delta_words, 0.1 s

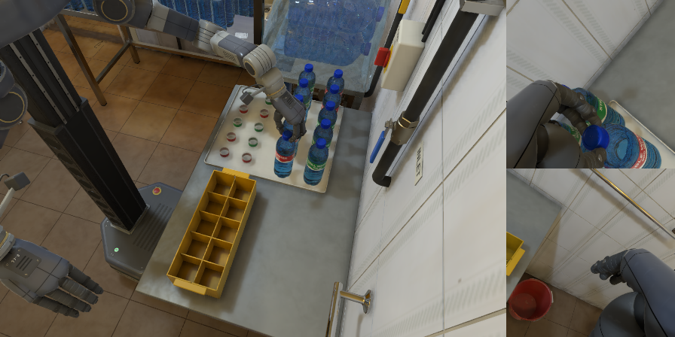R -346 638 181, 0 100 0, 92 0 -40, 96, tips 15 -12 123, 21 106 124, 4 106 125, -13 107 122, -28 104 102. L 98 786 658, 0 100 0, -82 0 57, 21, tips 15 -30 123, 24 -66 125, 5 -64 124, -10 -40 62, -21 -40 56. Base. Camera 995, -1 83 56, 100 1 0

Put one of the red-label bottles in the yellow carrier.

R right 0 tipaway 0 L up 11 near 1 close 15t506459479i497524491m500520490r500500497l500500499 B500500500
